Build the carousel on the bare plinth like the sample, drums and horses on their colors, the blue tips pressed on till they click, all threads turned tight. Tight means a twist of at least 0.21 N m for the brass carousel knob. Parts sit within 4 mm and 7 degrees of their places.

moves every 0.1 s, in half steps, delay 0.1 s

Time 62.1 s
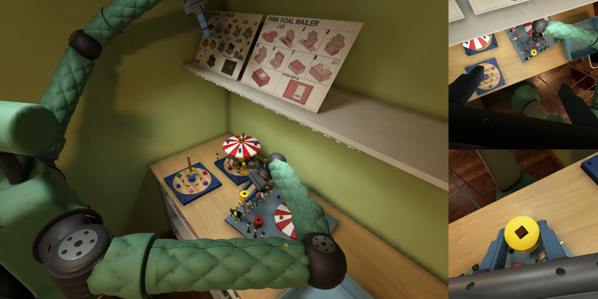C535 R511695432433569474465501594043e549632319 L484536478533594488506485401110e353541498

R419476576502508501500e494502582
R418476578500508500500e491506582
R421474578500508500500e488504583
R419476579500508500500e485504590
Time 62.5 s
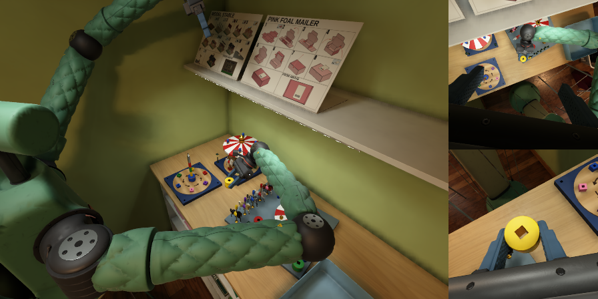C535 R492689451431569479471501596043e547631338 L484535478533594488506485401110e353541498

R418476581500508500500e482502590
R418474578502508501500e479504588
R418474578502508501500e476502588
R419480576501508498500e473500589
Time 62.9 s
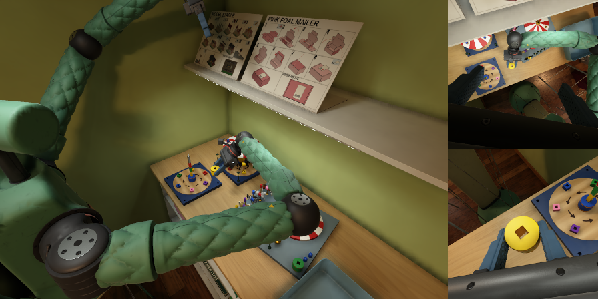C535 R477685466430569482476501597043e544630352 L484535478533594488506485401110e353541498

R421478578501508498500e469500590
R419474579500508500500e464504594
R421474578500508500500e461504591
R419478576502508501500e459502587
